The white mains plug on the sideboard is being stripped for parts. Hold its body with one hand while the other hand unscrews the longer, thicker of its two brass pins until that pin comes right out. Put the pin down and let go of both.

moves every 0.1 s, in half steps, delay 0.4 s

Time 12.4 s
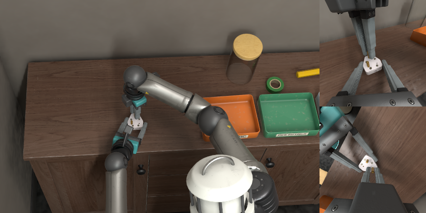C561 R493899466500600500454500589015e551847433 L495905462525547585596500472055e485874344

hold
hold
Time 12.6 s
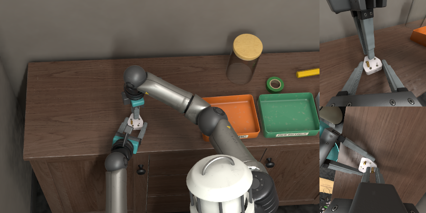C561 R493899466500600500472500596015e551848433 L495905462525547585596500472055e485874344

hold
R500500500500492500500
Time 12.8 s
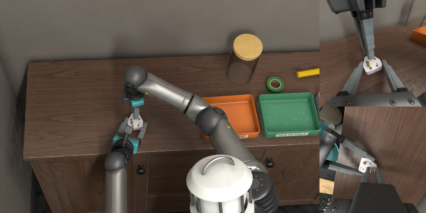C561 R493899466500600500472500596014e551848433 L495905462525547585596500472055e485874344

R500500500500454500500
R500500500500414500500
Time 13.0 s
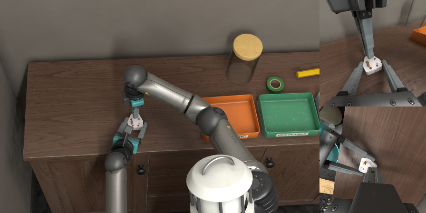C561 R493899466500600500472500596007e551848433 L495905462525547585596500472055e485874344

R500500500500392500500
R500500500500388500500
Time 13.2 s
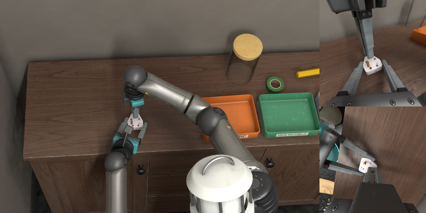C561 R493899466500600500472500596007e551848433 L495905462525547585596500472055e485874344

R500500500500388500500
R500500500498386501500
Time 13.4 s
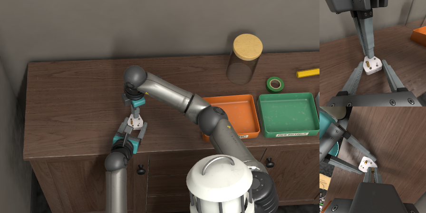C561 R493899466500600500451500587007e551847433 L495905462525547585596500472055e485874344

R500500500498386501500
R500498500500388500500
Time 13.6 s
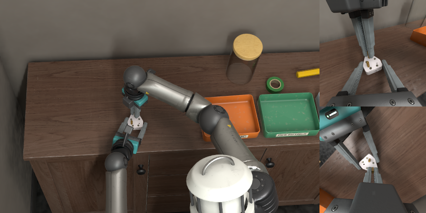C561 R493899466500600500421500561007e552846434 L495905462525547585596500472055e485874344

R500498500500388500500
R500498500499386498500
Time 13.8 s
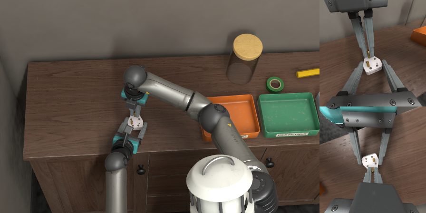C561 R493899466500600500403500524007e552845434 L495905462525547585596500472055e485874344

R500500500499386498500
R500500500500386500500
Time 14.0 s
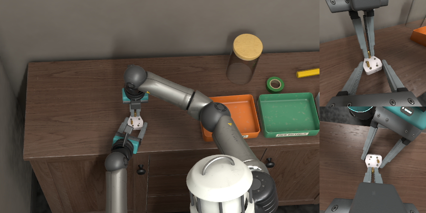C561 R493899466500600500402500482007e553844435 L495905462525547585596500472055e485874344

R501498502498386501500
R501498502499388498500
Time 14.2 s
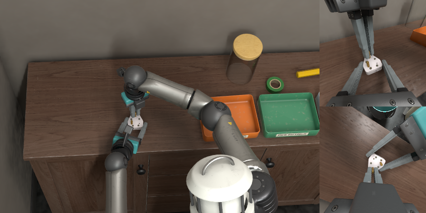C561 R493899466500600500417500444007e553843435 L495904462525547585596500472055e485874344

R500498500500388500500
R500498500500386500500
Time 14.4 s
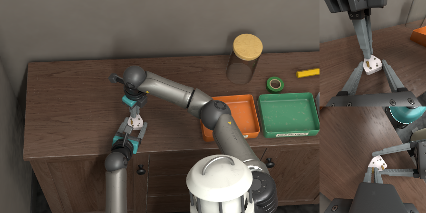C561 R493899466500600500447500415007e553842435 L495905462525547585596499472055e485874344

R501498502500386500500
R500498500499388498500
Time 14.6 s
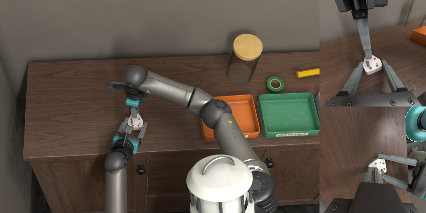C561 R493899466500600500486500401007e553841436 L495904462525547585596500472055e485874344

R500498500499388498500
R500498500500386500500
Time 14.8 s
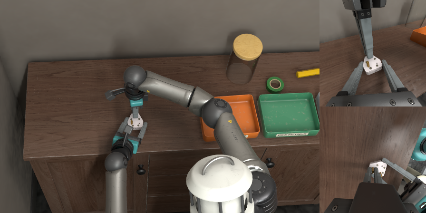C561 R493899466500600500527500404007e554841436 L495904462525547585596500472055e485874344

R500498500500386500500
R501498502500386500500
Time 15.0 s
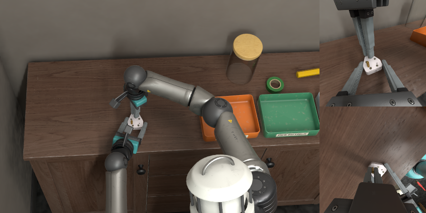C561 R493899466500600500564500423007e554840436 L495904462525547585596500472055e485874344

R500498500500388500500
R500498500500396500500
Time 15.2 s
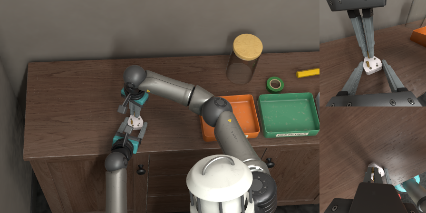C561 R493899466500600500589500455007e553839436 L495904462525547585596500472055e485874344

R500498500500434500500
R500498500500474500500
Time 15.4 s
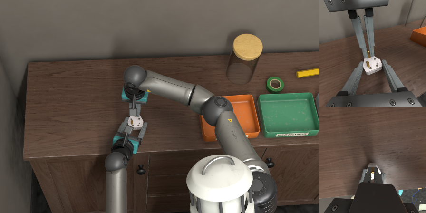C561 R493899466500600500600500496007e554838437 L495904462525547585596500472055e485874344

hold
hold
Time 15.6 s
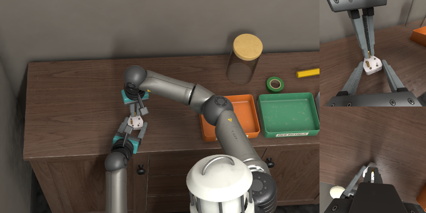C561 R493899466500600500594500535007e554838437 L495904462525547585596500472055e485874344

R500498500500502500510
R500498500500502500508
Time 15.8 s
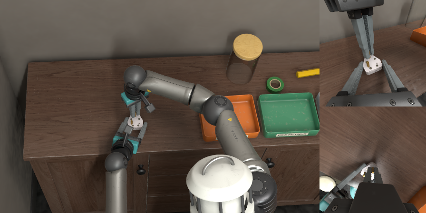C561 R493899466500600500585500553007e554837437 L495904462525547585596500472055e485874344

hold
hold
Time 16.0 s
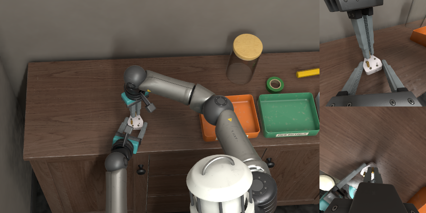C561 R493899466500600500584500554007e554837437 L495904462525547585596500472055e485874344

R500500500500506500500
R500500500500544500500
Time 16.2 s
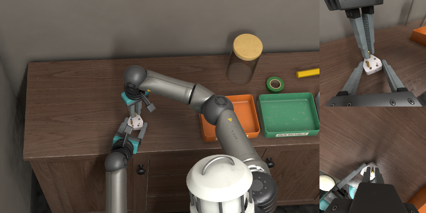C561 R493898466500600500585500553016e554837437 L495905462525547585596500472055e485874344

R500500500500586500500
R500502500499608498500e496512495
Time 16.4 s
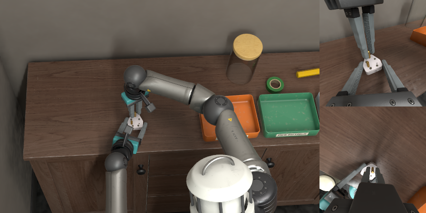C561 R493898466500600500585500553015e554837437 L495905462525547585596500472055e485874344

R500502500500612500500
R500502500500614500500
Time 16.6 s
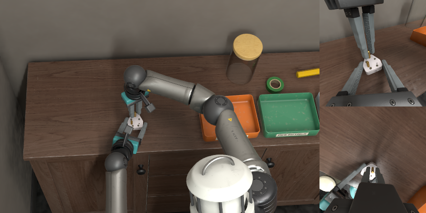C561 R493898466500600500588500548015e554837437 L495905462525547585596500472055e485874344

R501500502500614500500
R500500500500614500500
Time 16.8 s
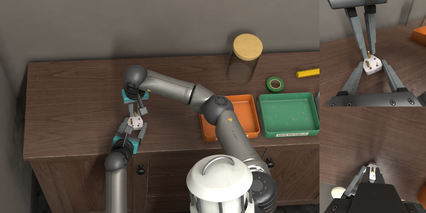C561 R493898466500600500599500514015e554837437 L495905462525547585596500472055e485874344

R500502500502614499500
R499502498502612499500
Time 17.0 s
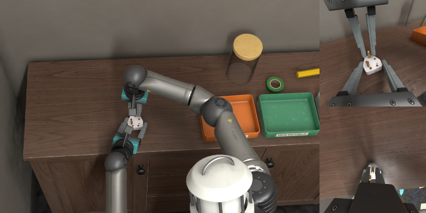C561 R493898466500600500596500473015e554839436 L495905462525547585596500472055e485874344

R499500498500612500500
R500500500500614500500
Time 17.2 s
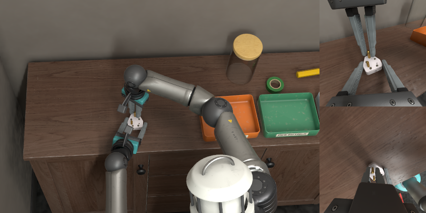C561 R493898466500600500577500436015e554839436 L495905462525547585596500472055e485874344

R501500502500614500500
R500500500500614500500
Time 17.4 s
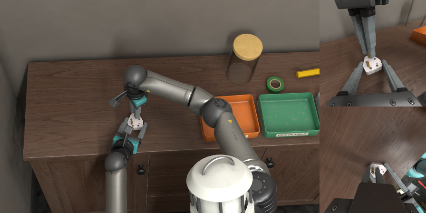C561 R493898466500600500544500410015e554840436 L495905462525547585596500472055e485874344

R500500500500612500500
R500500500502612499500
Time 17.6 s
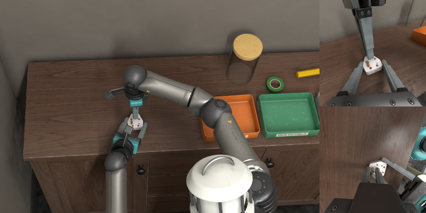C561 R493898466500600500504500400015e553841436 L495905462525547585596500472055e485874344

R500500500502614499500
R500500500500614500500
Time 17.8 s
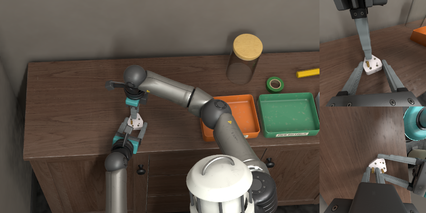C561 R493898466500600500463500407015e553841436 L495905462525547585596500472055e485874344

R500502500500614500500e496518493
R500502500502612499500
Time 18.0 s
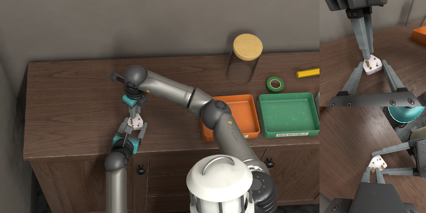C561 R493898466500600500429500430015e553842435 L495905462525547585596500472055e485874344

R500502500502612499500
R500500500500614500500
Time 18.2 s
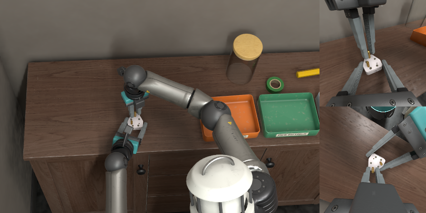C561 R493898466500600500406500465015e553843435 L495905462525547585596500472055e485874344

R500500500500614500500
R500500500500612500500
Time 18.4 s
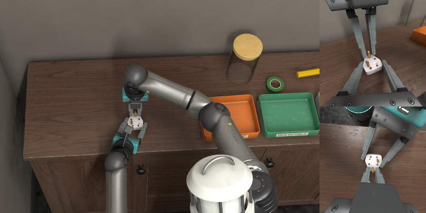C561 R493899466500600500400500506015e553844435 L495905462525547585596500472055e485874344

R500500500502604499500
R500500500500566500500
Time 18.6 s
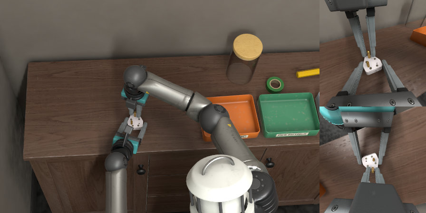C561 R493899467500600500411500546015e552846434 L495905462525547585596500472055e485874344

R500500500500524500500
hold
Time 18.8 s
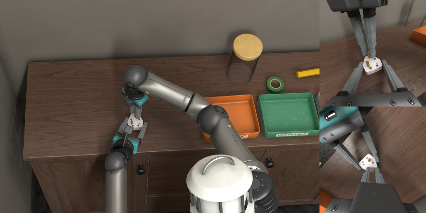C561 R493899466500600500437500578015e552847434 L495905462525547585596500472055e485874344

R500500500500500500485
hold
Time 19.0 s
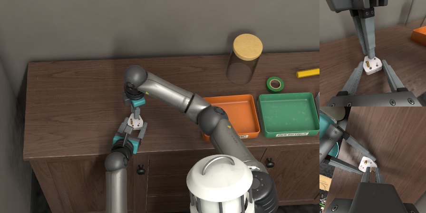C561 R493899466500600500468500595015e552847433 L495905462525547585596500472055e485874344

hold
hold
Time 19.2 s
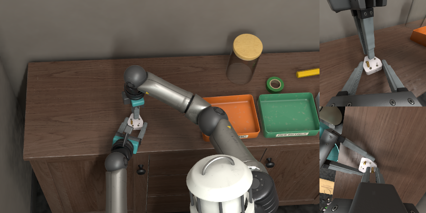C561 R493899466500600500472500596015e552848433 L495905462525547585596500472055e485874344

R500500500500492500500
R500500500500454500500
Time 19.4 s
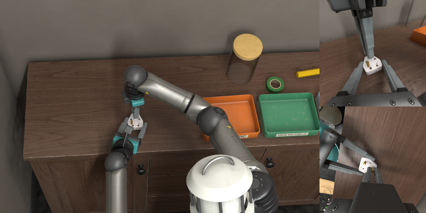C561 R493899466500600500472500596008e552848433 L495905462525547585596500472055e485874344

R500500500500414500500
R500500500500392500500
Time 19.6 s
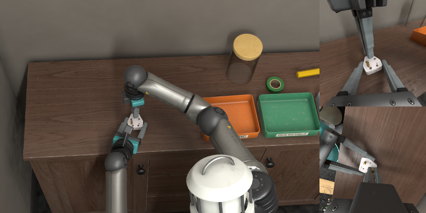C561 R493899466500600500472500596007e552848433 L495905462525547585596500472055e485874344

R500500500500388500500
R500500500500388500500
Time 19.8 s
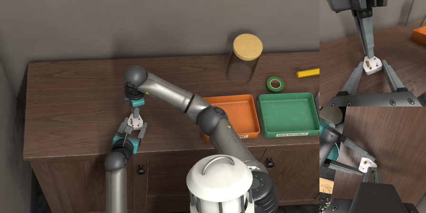C561 R493899466500600500466500594007e552848433 L495905462525547585596500472055e485874344

R500500500500386500500
R500500500500386500500
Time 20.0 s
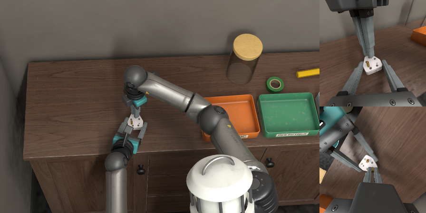C561 R493899466500600500435500576007e552847434 L495905462525547585596500472055e485874344

R500500500500386500500
R500500500499388498500
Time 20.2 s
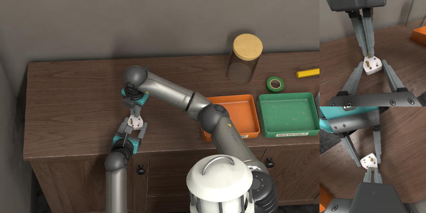C561 R493899466500600500410500543007e552846434 L495905462525547585596500472055e485874344

R500498500499388498500
R500498500498386501500
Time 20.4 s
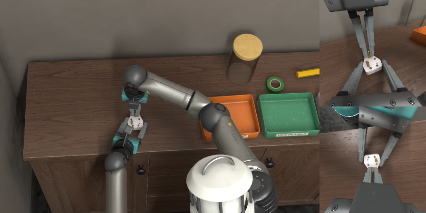C561 R493899466500600500400500503007e553844435 L495905462525547585596500472055e485874344

R500498500498386501500
R500498500500388500500
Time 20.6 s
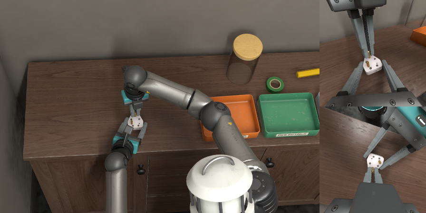C561 R493899466500600500407500462007e553843435 L495905462525547585596500472055e485874344

R500498500500388500500
R501500502498386501500
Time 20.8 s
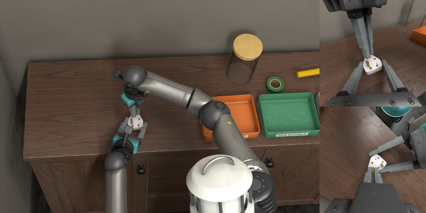C561 R493899466500600500430500428007e553842435 L495904462525547585596500472055e485874344

R501500502498386501500
R501498502500386500500
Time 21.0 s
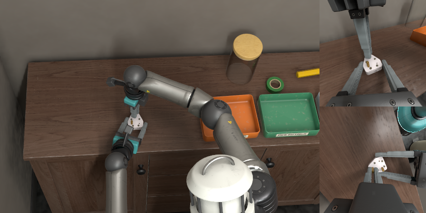C561 R493899466500600500466500406007e553842436 L495904462525547585596500472055e485874344

R500498500500386500500
R500498500500388500500
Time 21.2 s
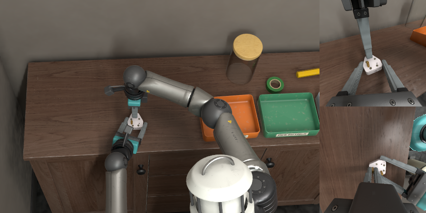C561 R493898466500600500506500400007e553841436 L495904462525547585596500472055e485874344

R500498500500388500500
R500498500500386500500
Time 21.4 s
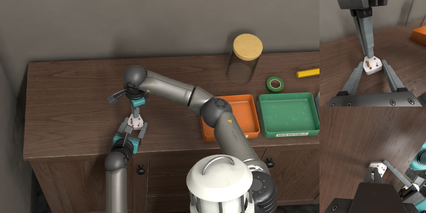C561 R493899466500600500547500412007e554840436 L495905462525547585596500472055e485874344

R500498500499386498500
R500498500499388498500
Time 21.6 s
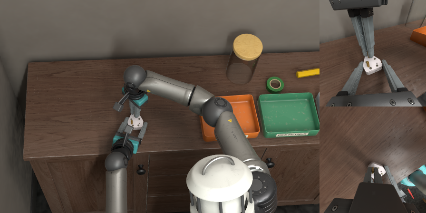C561 R493898466500600500579500438007e554839436 L495904462525547585596500472055e485874344

R500498500500396500500
R501496502500434500500
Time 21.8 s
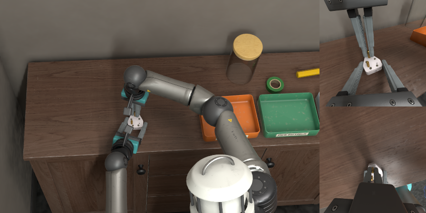C561 R493898466500600500597500475007e554839437 L495904462525547585596500472055e485874344

hold
R500498500500496500500
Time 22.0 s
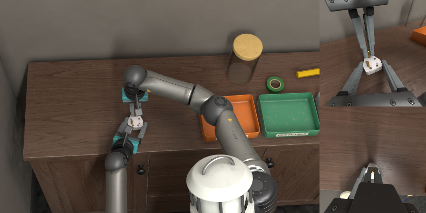C561 R493898466500600500599500516007e554838437 L495904462525547585596500472055e485874344

hold
hold
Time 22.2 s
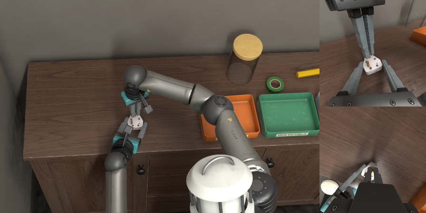C561 R493898466500600500587500549007e554837437 L495904462525547585596500472055e485874344

R500498500499500498510
R500498500499500498508
